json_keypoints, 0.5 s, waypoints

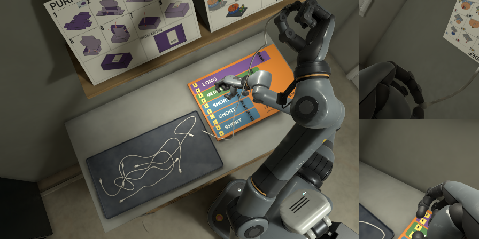R 533 -328 238, 9 49 -87, 98 -18 0, 10, tips 17 28 108, 26 64 109, 6 44 75, -13 40 67. L 417 -274 1008, 95 -22 24, 23 97 1, 0, tips 17 -35 107, 25 -55 109, 6 -45 64, -14 -43 56. Base. Camera 327 151 1508, 22 -19 -96, -78 -62 -5
{"right": {"points": [522.0, -387.4, 341.7, 518.1, -325.7, 237.8, 547.6, -331.2, 237.7], "thumb": [17.4, 27.6, 107.5], "index": [25.5, 64.3, 108.7], "middle": [5.6, 43.9, 75.4], "ring": [-13.1, 40.2, 66.6]}, "left": {"points": [303.8, -247.9, 979.8, 419.6, -264.6, 1008.3, 415.1, -284.1, 1008.2], "thumb": [17.4, -35.0, 106.9], "index": [24.7, -55.0, 108.9], "middle": [5.6, -45.0, 63.7], "ring": [-13.6, -43.0, 55.9]}, "base": [0.0, 0.0, 0.000]}

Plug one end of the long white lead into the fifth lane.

{"right": {"points": [521.8, -387.6, 342.9, 517.4, -325.8, 239.0, 547.9, -331.5, 238.9], "thumb": [17.5, 27.4, 107.6], "index": [25.5, 64.5, 108.7], "middle": [5.6, 43.7, 75.6], "ring": [-13.0, 40.2, 66.6]}, "left": {"points": [306.7, -221.3, 990.4, 422.9, -236.3, 1018.4, 418.5, -256.3, 1018.1], "thumb": [19.8, -42.1, 104.9], "index": [23.7, -42.3, 98.4], "middle": [5.6, -45.1, 63.7], "ring": [-13.5, -43.0, 55.9]}, "base": [0.3, 0.0, 0.000]}
